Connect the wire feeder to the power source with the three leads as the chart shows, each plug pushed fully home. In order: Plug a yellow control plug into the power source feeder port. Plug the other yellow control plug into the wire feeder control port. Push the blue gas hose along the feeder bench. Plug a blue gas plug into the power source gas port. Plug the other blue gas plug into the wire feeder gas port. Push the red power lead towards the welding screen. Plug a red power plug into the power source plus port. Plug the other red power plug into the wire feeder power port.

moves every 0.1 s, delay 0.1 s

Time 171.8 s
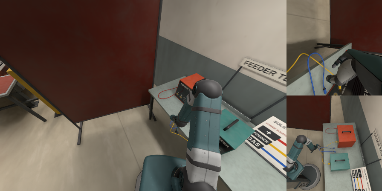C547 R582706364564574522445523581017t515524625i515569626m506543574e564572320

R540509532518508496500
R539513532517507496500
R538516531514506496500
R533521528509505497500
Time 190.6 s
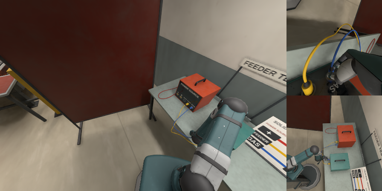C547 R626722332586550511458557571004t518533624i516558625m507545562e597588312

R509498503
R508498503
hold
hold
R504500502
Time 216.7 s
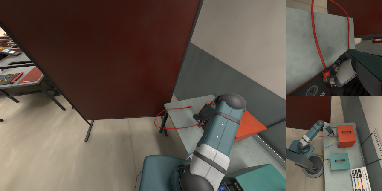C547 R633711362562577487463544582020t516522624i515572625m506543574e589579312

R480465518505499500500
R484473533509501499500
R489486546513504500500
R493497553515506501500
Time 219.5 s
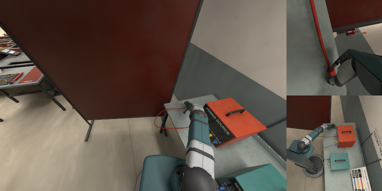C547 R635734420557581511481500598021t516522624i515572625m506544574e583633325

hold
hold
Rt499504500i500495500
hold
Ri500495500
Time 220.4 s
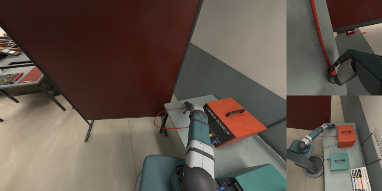C547 R635734420558581511481500598013t515527624i515565626m506544574e583632325

Rt502516495i503483494m500500498
Rt503527490i505473488m500500497
Rt503531488i505471487
Rm500500497
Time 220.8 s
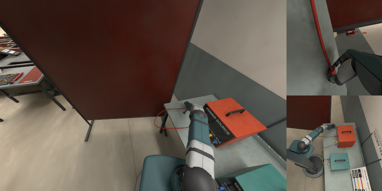C547 R635734420558581511481500598010t515528624i515563625m506544572e583632325

Rm500500497
Rm500500497
Rm500500497
hold
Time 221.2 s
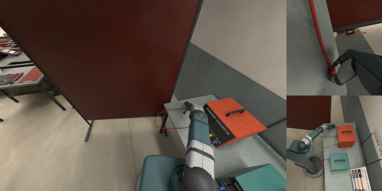C547 R635734420558581511481500598009t514529623i518563625m506544569e583632325

Rt505529489m500500497
hold
R500499500m500500497
R499494500
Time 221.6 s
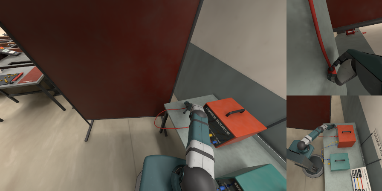C547 R635734420558581511481500598009t515529624i518563625m506544565e583632325

R499488498
R498482496m500501498
R497478495
R494474489500499498500
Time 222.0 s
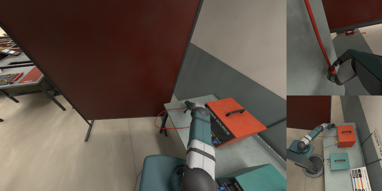C547 R634727418558581512480500598010t515529624i518563625m506545563e583622326

R490470481501498497500
R485468470502496494500
R481469463502495492500
R479472461501495492500
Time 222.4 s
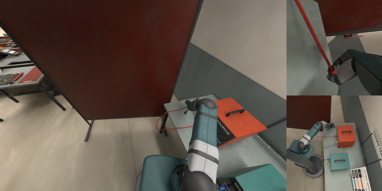C547 R628714407563575517475499597010t515529624i518563625m506545562e582600325

R481475463501495493500t505529488
R485480469501496494500
R489485476501497495500
R495492487
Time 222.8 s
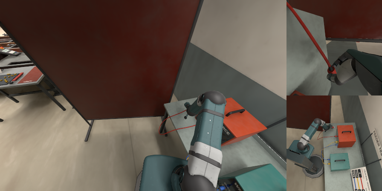C547 R620704395569569523469499595010t516529623i518563625m506545562e579586322

R499497495
hold
hold
hold
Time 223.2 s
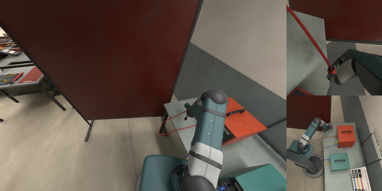C547 R620704393569568523469500595010t516529623i518563625m506545562e579585321

hold
hold
R500500500t505529488
hold
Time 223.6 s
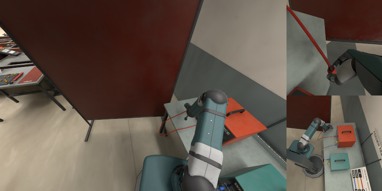C547 R620704393569569523469500595010t516529623i518563625m506545562e579585321

hold
hold
hold
B496500499
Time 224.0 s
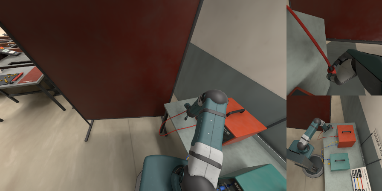C547 R620704393569569523469500595010t517529623i518563625m506545562e579585321

B488500498
B477500497
B467500496
B458500494
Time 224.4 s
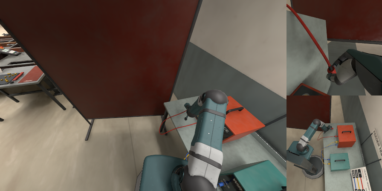C547 R620704393569569523469500595010t517529623i518563625m506545562e579585321

B451500493
B444500492
B438501492
B434501491
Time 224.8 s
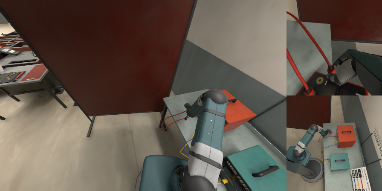C547 R620704393569569523469500595010t517529623i518563625m506545562e579585321

B432501493
B429500493
B430501492
B431501491
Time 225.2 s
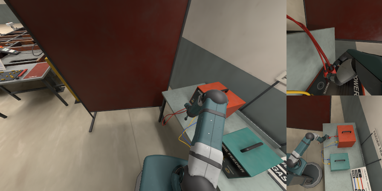C547 R620704393569568523469500595010t518529623i517563625m506545562e579585321

B435501493
B439500495
B445500494
B452500494
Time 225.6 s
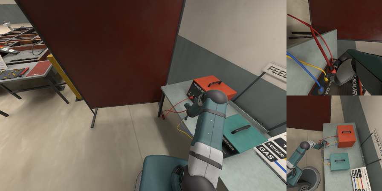C547 R620704393569568523469500595010t518529623i517563625m506545562e579585321

B460500494
B469500496
B478500497
B488500499
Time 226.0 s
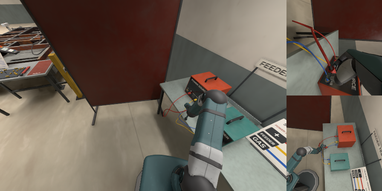C547 R620704394569568523469500595010t518529623i517563625m506545562e579585322

hold
hold
hold
hold
